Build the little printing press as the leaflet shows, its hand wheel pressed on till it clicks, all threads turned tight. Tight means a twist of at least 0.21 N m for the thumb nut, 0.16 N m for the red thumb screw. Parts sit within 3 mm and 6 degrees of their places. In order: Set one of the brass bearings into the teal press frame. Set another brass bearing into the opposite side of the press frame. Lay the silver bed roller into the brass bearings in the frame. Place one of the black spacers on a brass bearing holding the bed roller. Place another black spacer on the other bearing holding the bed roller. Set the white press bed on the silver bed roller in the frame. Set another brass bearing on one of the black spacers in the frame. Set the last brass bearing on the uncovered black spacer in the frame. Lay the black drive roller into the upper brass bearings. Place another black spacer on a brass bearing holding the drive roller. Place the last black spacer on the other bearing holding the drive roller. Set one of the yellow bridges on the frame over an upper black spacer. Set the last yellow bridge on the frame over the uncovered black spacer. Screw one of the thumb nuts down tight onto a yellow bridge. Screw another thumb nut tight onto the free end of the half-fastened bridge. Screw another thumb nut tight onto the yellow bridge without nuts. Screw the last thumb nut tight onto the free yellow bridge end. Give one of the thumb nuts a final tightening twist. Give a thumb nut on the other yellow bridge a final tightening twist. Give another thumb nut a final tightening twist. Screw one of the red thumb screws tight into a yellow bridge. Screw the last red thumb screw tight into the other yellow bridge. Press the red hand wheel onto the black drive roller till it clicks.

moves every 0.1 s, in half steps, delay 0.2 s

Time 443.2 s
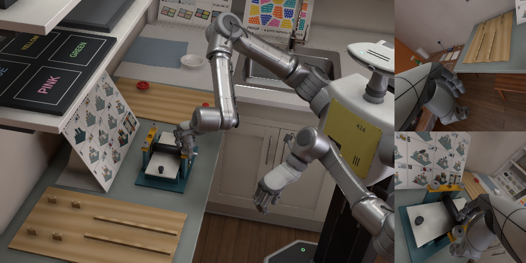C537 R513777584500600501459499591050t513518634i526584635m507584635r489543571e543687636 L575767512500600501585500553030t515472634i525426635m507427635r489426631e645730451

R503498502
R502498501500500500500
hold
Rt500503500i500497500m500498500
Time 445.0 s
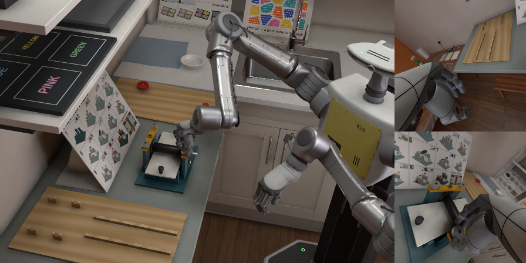C537 R513777584500600500458500591032t515526634i525574635m507574635r489543572e543687638 L575766512500600501585500553030t515472634i525426635m507427635r489426631e645730451

hold
hold
R503500499
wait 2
R503500499500450500500e503498525
R503500499500402500500
R505500503500382500500
R504500505497382501500e513526615
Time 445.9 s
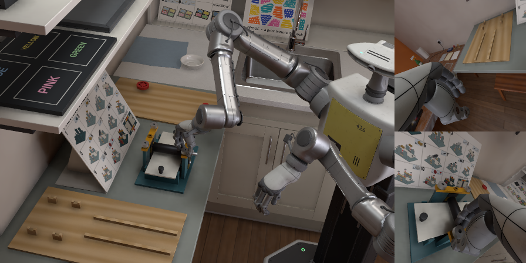C537 R513777584500600500437500578031t515527634i525574635m507574635r489543572e543686640 L575767512500600501585500553030t515472634i525426635m507427635r489426631e645730451

R504498505497394501500
R503498502497412501500t500502500i500499500m500498500
R502498501497448501500t501505500i500495500m500495500
Rt501505500m500495500
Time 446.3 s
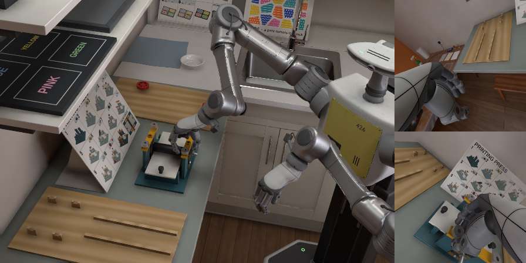C537 R513777584500600501401500517032t515527634i525574635m507575635r489543572e546690662 L575766512499600501585500553030t515472634i525426635m507427635r489426631e645730451

Rt501505500i500495500m500495500
R503498499500500500500t500499500i500495500m500495500
Rt500501500i501500500m500499500
Rt501515496i499494498m500495498r500500498
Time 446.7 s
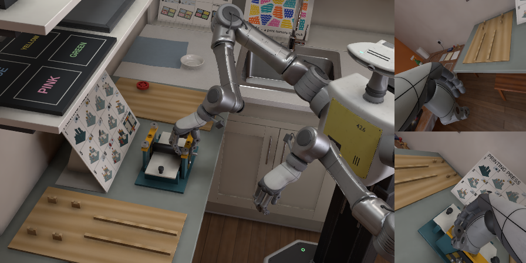C537 R513777584500600500400500494022t515530635i525569636m507569635r489543572e547693670 L575767512500600501585500553030t515472634i525426635m507427635r489426631e645730451

Rt503529490i498488496m499489495r500500497
R503498499499504502500t504536484i497483493m499485492r500500497
R503498499500524500500t504535485m499486493r500500497
R501496498500546500500t504535485i497482493m499485493r500500497e487480445
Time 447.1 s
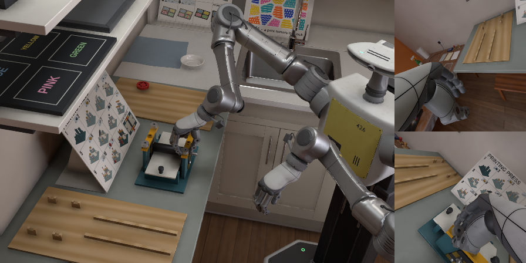C537 R513777584500600500400500494018t516533634i526568635m506566635r489543569e547693670 L575766512500600500585500553030t515472634i525426635m507427635r489426631e645730451

R501496498500556500500t504534485r500500497
R501496498502556501500t504535485m500486494r500500497
R501496498502536501500t503534486i498483494m501487494r500501497
Rt503533487i498484495m500487494r500501497
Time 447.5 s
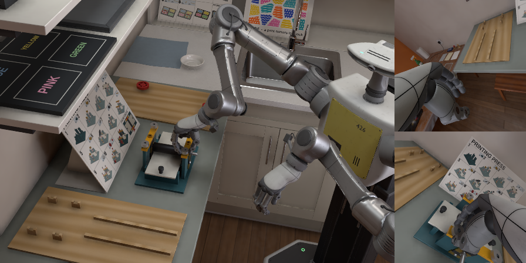C537 R513777584500600499403501526017t516533634i525567635m505565634r489543565e546691662 L575767512500600500585500553030t515472634i525426635m507427635r489426631e645730451

Rt503531487i497486495m499487494
Rt503529489m499488495r500501498
R501498498500506500500t502526491i497488496m499490496
R501498498500526500500t502525491r500501499
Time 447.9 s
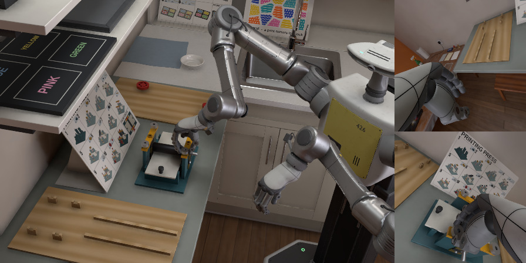C537 R513777584500600500406500535018t516533634i526567635m507566635r489544562e545690657 L575766512499600500585500553030t515472634i525426635m507427635r489426631e645730451

R499498497500548500500t502525491i498489496r500502499e493486444
R500498496500560500500t502525491
R500498496500558500500t502526491i498490497
R503498499500538500500t503528491m499484493
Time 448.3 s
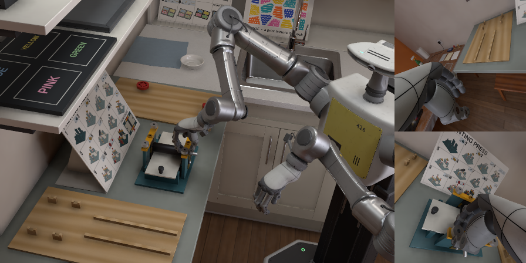C537 R513777584500600500416500555021t515531634i526566635m507569636r489547560e544688652 L575766512499600500585500553030t515472634i525426635m507427635r489426631e645730451

Rt503530489i498490497m499480491
R504498505500504500500t503530488i498489496m498478490
Rt503529489i498490496m497479490
Rt502521493i499493497m498484493
